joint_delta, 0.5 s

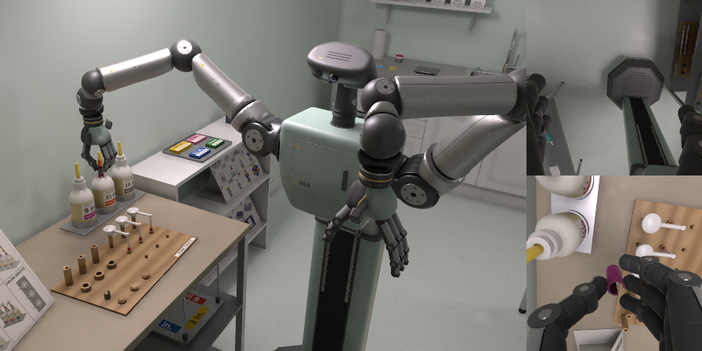R joints 2 127 -37 79 -64 44 -40, 292 -734 256, -1 3 -100, -43 90 3, 13, tips 0 -15 145, 23 14 146, 0 16 147, -23 12 146. L joints 163 34 -133 113 -78 54 -119, 425 233 420, 0 0 -100, 0 -100 0, 126, tips 0 76 145, 23 -74 147, 0 -74 147, -23 -74 147. Torso joints 713. Base. Camera 1174 481 940, -75 -49 -44, -56 82 5

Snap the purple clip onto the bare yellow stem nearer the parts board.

R219524463209664769175487t500504499i500500500m500495499r500500500 L501501500501499501500500 B500500500
